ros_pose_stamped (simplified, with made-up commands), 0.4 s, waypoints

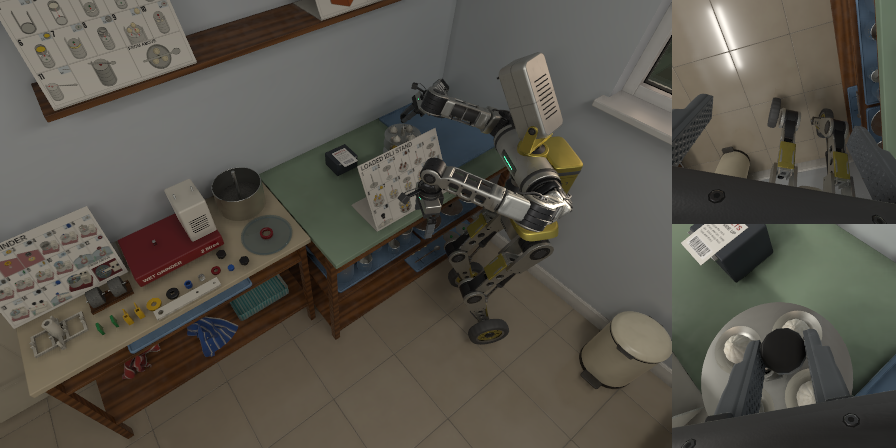R 358 -529 1010, 70 -7 -72, -9 -100 1, 32. L 490 231 1166, 0 0 -100, 0 -100 0, 110. Base. Camera 839 1038 2154, -6 -64 -76, -99 12 -3
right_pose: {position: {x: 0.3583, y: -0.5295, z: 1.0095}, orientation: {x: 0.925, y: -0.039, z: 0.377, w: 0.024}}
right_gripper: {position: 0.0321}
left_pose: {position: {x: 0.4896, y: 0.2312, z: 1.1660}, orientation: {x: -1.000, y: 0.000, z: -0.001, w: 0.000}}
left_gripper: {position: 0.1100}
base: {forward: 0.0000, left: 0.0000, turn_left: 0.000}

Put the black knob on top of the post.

right_pose: {position: {x: 0.3590, y: -0.5060, z: 1.0083}, orientation: {x: 0.927, y: -0.012, z: 0.374, w: 0.009}}
right_gripper: {position: 0.0222}
left_pose: {position: {x: 0.4897, y: 0.2309, z: 1.1657}, orientation: {x: -1.000, y: 0.000, z: -0.001, w: 0.000}}
base: {forward: -0.0003, left: 0.0000, turn_left: 0.000}
